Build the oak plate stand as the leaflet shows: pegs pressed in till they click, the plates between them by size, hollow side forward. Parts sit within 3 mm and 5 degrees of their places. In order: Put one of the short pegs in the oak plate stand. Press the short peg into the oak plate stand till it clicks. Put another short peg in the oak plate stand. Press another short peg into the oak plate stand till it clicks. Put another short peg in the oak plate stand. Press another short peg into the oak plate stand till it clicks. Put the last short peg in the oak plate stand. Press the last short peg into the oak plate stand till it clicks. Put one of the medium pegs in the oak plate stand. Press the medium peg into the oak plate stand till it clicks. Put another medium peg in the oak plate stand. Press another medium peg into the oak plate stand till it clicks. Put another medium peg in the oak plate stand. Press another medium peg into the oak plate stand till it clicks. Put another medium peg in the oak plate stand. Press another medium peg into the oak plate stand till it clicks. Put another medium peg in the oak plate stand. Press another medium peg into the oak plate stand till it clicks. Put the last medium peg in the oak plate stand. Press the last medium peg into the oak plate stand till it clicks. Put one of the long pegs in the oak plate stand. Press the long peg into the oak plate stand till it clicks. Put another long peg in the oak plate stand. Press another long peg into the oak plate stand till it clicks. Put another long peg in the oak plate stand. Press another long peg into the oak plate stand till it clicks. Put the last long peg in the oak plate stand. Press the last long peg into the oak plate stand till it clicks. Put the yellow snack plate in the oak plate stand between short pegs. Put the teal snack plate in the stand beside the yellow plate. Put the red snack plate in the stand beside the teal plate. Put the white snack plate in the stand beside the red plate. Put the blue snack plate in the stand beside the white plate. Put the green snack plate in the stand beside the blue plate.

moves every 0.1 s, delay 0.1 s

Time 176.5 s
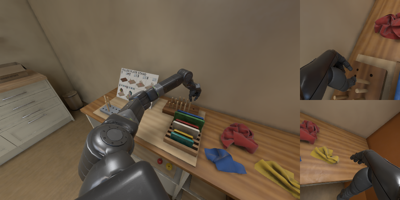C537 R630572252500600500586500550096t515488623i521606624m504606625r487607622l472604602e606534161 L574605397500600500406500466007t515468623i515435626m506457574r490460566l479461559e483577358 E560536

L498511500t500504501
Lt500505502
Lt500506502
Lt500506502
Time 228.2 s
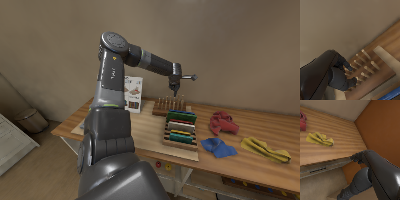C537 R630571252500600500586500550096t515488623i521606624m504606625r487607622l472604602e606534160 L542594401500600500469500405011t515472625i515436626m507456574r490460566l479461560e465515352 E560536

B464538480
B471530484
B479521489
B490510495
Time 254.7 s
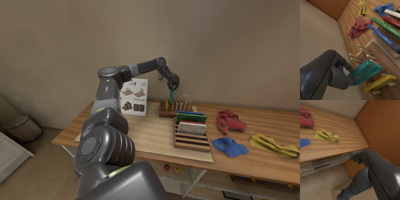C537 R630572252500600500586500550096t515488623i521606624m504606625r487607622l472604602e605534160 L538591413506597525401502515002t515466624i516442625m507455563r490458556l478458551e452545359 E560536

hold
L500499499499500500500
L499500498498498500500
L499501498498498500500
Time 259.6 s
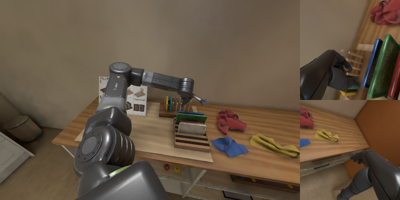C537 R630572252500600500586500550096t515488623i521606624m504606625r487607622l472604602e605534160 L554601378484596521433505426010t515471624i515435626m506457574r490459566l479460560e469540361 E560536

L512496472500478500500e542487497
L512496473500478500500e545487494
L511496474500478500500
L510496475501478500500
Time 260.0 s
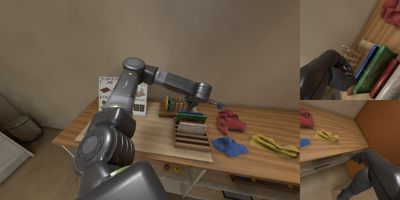C537 R630572252500600500586500550096t515488623i521606624m504606625r487607622l472604602e605534161 L558600368479597516458506410010t515471624i515435626m506457574r490459566l479460560e485535359 E560536

L509500478501480500500e538493490
L508505481501483500500e534496490
L506514486500489500500e525502493
L503520490e515508497
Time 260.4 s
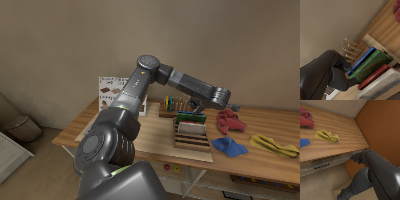C537 R630572252500600500586500550096t515488623i521606624m504606625r487607622l472604602e605534161 L562601360476596512481507402010t515471624i515435626m506457574r490459566l479460560e498534356 E560536

L501516495
hold
hold
hold
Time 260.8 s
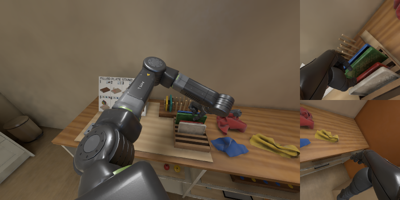C537 R630571252500600500586500550096t515488623i521606624m504606625r487607622l472604602e605534160 L562606358476596511484507402010t515471624i515435626m506457574r490459566l479460560e500536355 E560536

hold
hold
L499499500
L498499501
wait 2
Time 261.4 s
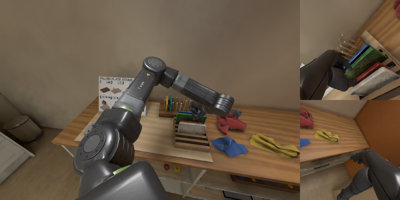C537 R630571252500600500586500550096t515488623i521606624m504606625r487607622l472604602e605534160 L562606358476596511483507402010t515471624i515435626m506457574r490459566l479460560e499536355 E560536

L499499500
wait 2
L500502502t500498499i500504499
L501505505t500493499i501508498m500500499r500500499l500500499
L500508504t500499500i500503500m501500500r500501500l500501500
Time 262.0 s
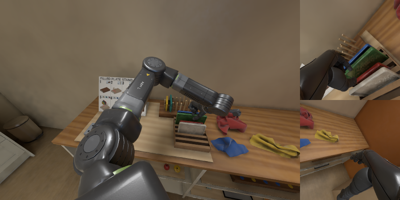C537 R630571252500600500586500550096t515488623i521606624m504606625r487607622l472604602e605534161 L562607359476596511483507402008t515469624i515437625m506457574r490459566l479460559e499536355 E560536

L500510502t501495499i501505499m500500499r500500499l500500499
L499513500t500501501i500498501m500500501r500500501l500500501
L500516501
L499515500
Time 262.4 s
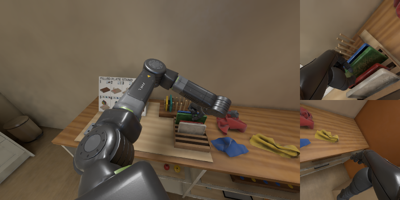C537 R630571252500600500586500550096t515488623i521606624m504606625r487607622l472604602e605534160 L562611360476596511483507402003t515466624i516441625m506457574r490460566l478461559e500539356 E560536

L499512499t500503500i499496500
L499506495t500503500i499496500
L498504492i499496500
L498506493t500502500
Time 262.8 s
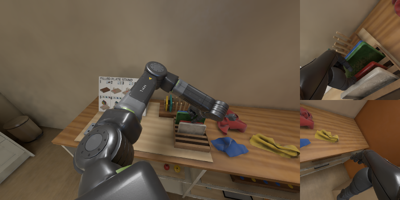C537 R630571252500600500586500550096t515488623i521606624m504606625r487607622l472604602e605534160 L562616359476596511483507402008t515470625i515437625m506457575r490460566l478461560e501541356 E560536

L498510496t500496500i500503500
L499509498t500494500i501505500
L499505499t500495500i501506500
Li500502500
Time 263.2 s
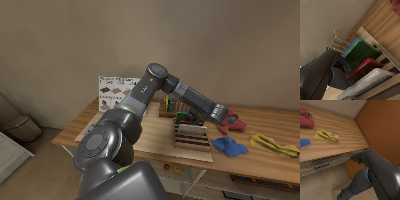C537 R630571252500600500586500550096t515488623i521606624m504606625r487607622l472604602e605534160 L562619358476596511483507402003t514465624i516438626m506457575r490460566l478461560e502543356 E560536

Lt501496499i501506498m500500499r500500499l501500499
Lt502491497i502512496m500500497r500500497l501500497
Lt502487495i502515494
Lm500500497r500500497l501500497
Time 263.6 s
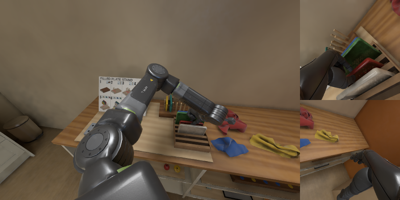C537 R630571252500600500586500550096t515488623i521606624m504606625r487607622l472604602e605534161 L562619358476596511483507402001t515464624i516440625m506456572r490460564l479461557e502543356 E560536

Lt502486495i503515495m500500497r500500497l501500497
Lm500500497
Lm500500497r500500497l500500498
Lt502487496m500500497r500499497l500500498
L500495500e500493499
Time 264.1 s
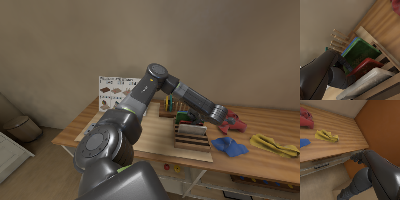C537 R630571252500600500586500550096t515488623i521606624m504606625r487607622l472604602e605534161 L562619358476596511484507402000t515463624i517440626m506456568r490460560l479461554e502543356 E560536

L500485500i501515495m500500497r500499497l500499498
L500473499
L499463499m500500497r500499498
L499454499m500499498l500499499
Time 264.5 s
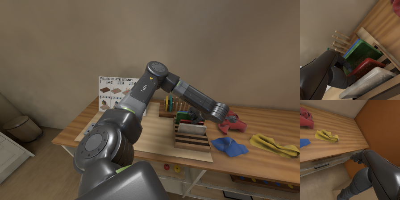C537 R630572252500600500586500550096t515488623i521606624m504606625r487607622l472604602e605534160 L562613358476596511483507402001t515464624i516441626m506456565r490459557l479460552e500538355 E560536

L499446499
L498441504m500499499r499499499l500499499e486474498
L495440512e483474498
L494451517500504500500e479481500
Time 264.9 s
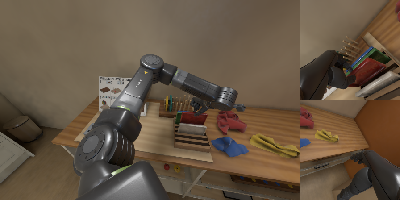C537 R630572252500600500586500550096t515488623i521606624m504606625r487607622l472604602e605534160 L562594359476596511483507402002t515464624i516441626m507455563r490458556l478458551e495529355 E560536

L494468517500512500500e475490503
L494484515500519501500
L493492515500522501500
L493494517500522500500
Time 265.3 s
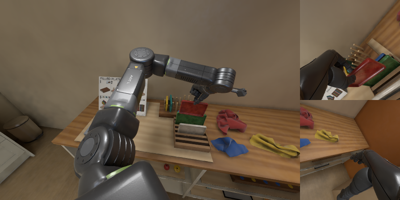C537 R630572252500600500586500550096t515488623i521606624m504606625r487607622l472604602e605534160 L560582366478596515464506407002t515464624i516441626m507455563r490458556l478458551e485527357 E560536

L492496520500522500500
L491496522500522500500
L491496524500522500500
L491497525500521500500
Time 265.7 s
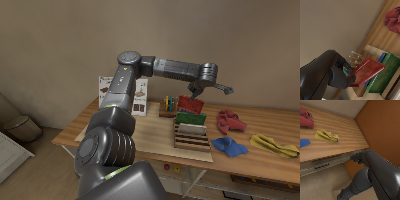C537 R630572252500600500586500550096t515488623i521606624m504606625r487607622l472604602e605534160 L557582374482596520442506419002t515464624i516441626m507455563r490458556l478458551e472532359 E560536

L491497525500521500500
L490497525500522500500
L491497524500522500500e473511499
L491497524500522500500e476509498
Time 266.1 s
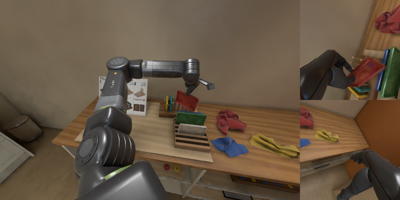C537 R630572252500600500586500550096t515488623i521606624m504606625r487607622l472604602e605534160 L554581384488596524421505439002t515464624i516441626m507455563r490458556l478458551e460537359 E560536

L491497523500521500500
L490497524500522500500
L491496524500522500500
L491497525500522500500
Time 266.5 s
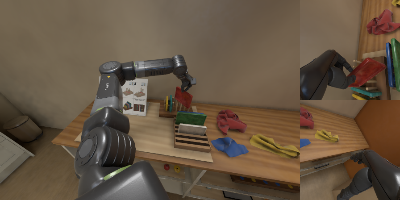C537 R630572252500600500586500550096t515488623i521606624m504606625r487607622l472604602e605534160 L551581394495596526407505464002t515464624i516441626m507455563r490458556l478458551e454541359 E560536

L491497525500522500500
L491497524501522500500
L492497521501522500500
L492500519501521501500
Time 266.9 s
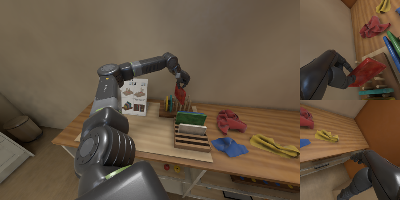C537 R630572252500600500586500550096t515488623i521606624m504606625r487607622l472604602e605534160 L549581404502597526400504492002t515464624i516441626m507455563r490458556l478458551e454543359 E560536

L493504518500519501500
L494510515500514500500
L496517509t501485495r500499500
L497517504
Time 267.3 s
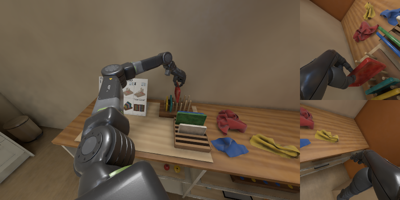C537 R630572252500600500586500550096t515488623i521606624m504606625r487607622l472604602e605534160 L546584411507597525401504514002t515464624i516441626m507455563r490458556l478458551e457544360 E560536

hold
L499501499
hold
hold
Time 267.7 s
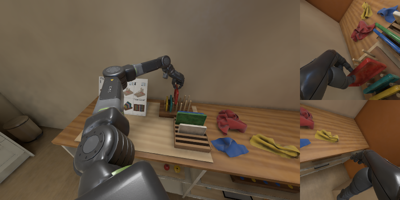C537 R630572252500600500586500550096t515488623i521606624m504606625r487607622l472604602e605534160 L546588411508597525401504514002t515464624i516441626m507455563r490457556l478458551e457545360 E560536

hold
hold
hold
hold
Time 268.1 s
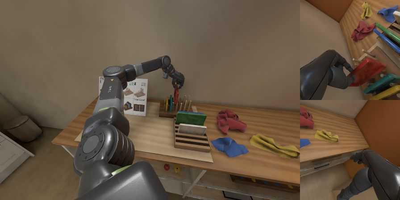C537 R630572252500600500586500550096t515488623i521606624m504606625r487607622l472604602e605534160 L546588412508597525401504514002t515464624i516441626m507455563r490457556l478458551e457545360 E560536

L500497497
hold
hold
hold
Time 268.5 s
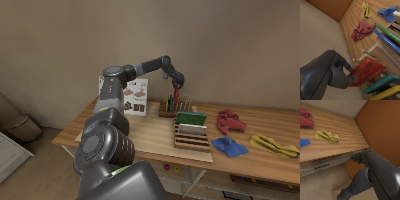C537 R630572252500600500586500550096t515488623i521606624m504606625r487607622l472604602e605534160 L546588411508597525401504514002t515464624i516441626m507455563r490457556l478458551e457545360 E560536

L499500498501501500500
L499502498502501500500
L499506498
L499511498
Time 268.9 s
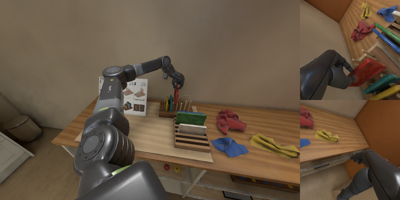C537 R630572252500600500586500550096t515488623i521606624m504606625r487607622l472604602e605534160 L546589411508596526401504515002t515464624i516441626m507455563r490457556l478458551e457545360 E560536

L499520498e500501500
L500528498
L500534499
L500538499
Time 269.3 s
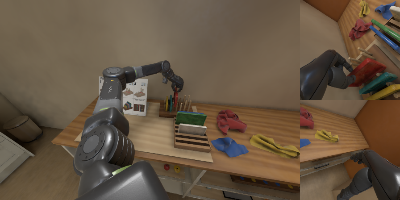C537 R630572252500600500586500550096t515488623i521606624m504606625r487607622l472604602e605534160 L546597411508596526401504515002t515464624i516440626m507455563r490457556l478458551e457547360 E560536

L499532499
L500522498t501489497i502511497
L500511498t500496499i500504499
L500505498t500501500i500499500
